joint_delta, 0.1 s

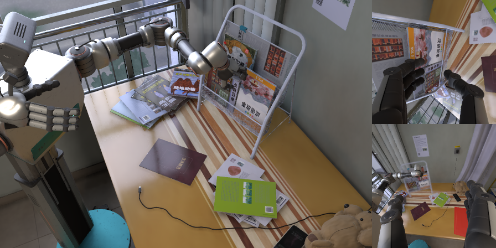R joints 99 47 -30 107 -76 80 -73, 419 -146 856, 50 81 -33, 85 -53 -3, 126, tips 0 -75 145, 23 74 147, 0 74 147, -23 74 147. L joints 88 64 -84 103 59 -102 101, 615 560 452, 21 49 -85, -33 -78 -53, 40, tips 0 30 145, 23 -28 147, 0 -28 147, -23 -28 146. Torso joints 882. Base. Camera 1005 -575 1444, -34 60 -72, 89 45 -4

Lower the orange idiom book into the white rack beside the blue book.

L499499500502500497507499t500500500i500500500m500500500r500500500 B500500500
